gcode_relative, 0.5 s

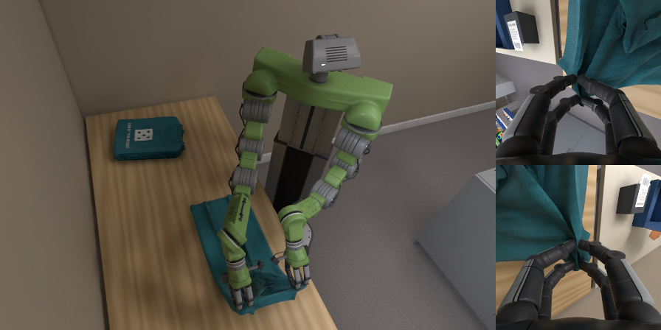R 712 39 984, 38 38 -84, 60 59 54, 0, tips 19 -10 146, 18 6 147, -18 4 146, -18 -12 146. L 565 187 983, 38 38 -84, -60 -59 -54, 0, tips 18 6 147, 18 -10 148, -18 -3 147, -18 12 146. Base. Camera 1102 121 2100, -64 -21 -74, -39 92 8

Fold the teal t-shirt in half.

T1 G91 G1 X30.8 Y29.5 Z63.8 A9.1 B-9.1 C-0.7 S0.0
T2 G91 G1 X30.4 Y29.9 Z63.6 A8.9 B-8.9 C-0.7 S0.0
